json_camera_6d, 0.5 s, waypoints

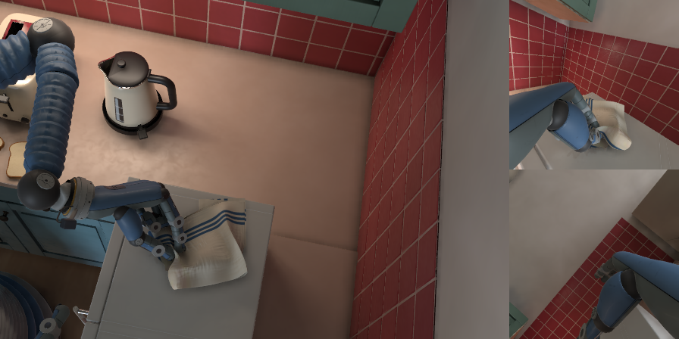R -283 315 1046, 67 -62 41, 74 57 -36, 154, tips 26 -17 196, 37 167 199, 7 168 200, -22 168 194. L -183 171 1341, 47 77 43, -73 61 -30, 0, tips 28 -60 197, 32 -87 199, 11 -72 101, -18 -69 90. Camera 2471, 10 -43 -90
{"right": {"position": [-0.283, 0.315, 1.046], "rotation": [0.011, -0.547, -0.837, 0.741, 0.566, -0.361], "gripper": 0.154, "thumb": [0.026, -0.017, 0.196], "index": [0.037, 0.167, 0.199], "middle": [0.007, 0.168, 0.200], "ring": [-0.022, 0.168, 0.194]}, "left": {"position": [-0.183, 0.171, 1.341], "rotation": [0.497, 0.176, -0.850, -0.731, 0.613, -0.300], "gripper": 0.000, "thumb": [0.028, -0.060, 0.197], "index": [0.032, -0.087, 0.199], "middle": [0.011, -0.072, 0.101], "ring": [-0.018, -0.069, 0.090]}}

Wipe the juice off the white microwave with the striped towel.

{"right": {"position": [-0.284, 0.316, 1.045], "rotation": [0.009, -0.547, -0.837, 0.742, 0.565, -0.361], "gripper": 0.154, "thumb": [0.026, -0.017, 0.196], "index": [0.037, 0.167, 0.199], "middle": [0.007, 0.168, 0.200], "ring": [-0.022, 0.168, 0.194]}, "left": {"position": [-0.236, 0.159, 1.344], "rotation": [0.495, 0.180, -0.850, -0.733, 0.611, -0.298], "gripper": 0.000, "thumb": [0.030, -0.083, 0.188], "index": [0.035, -0.063, 0.189], "middle": [0.011, -0.071, 0.101], "ring": [-0.018, -0.069, 0.090]}}
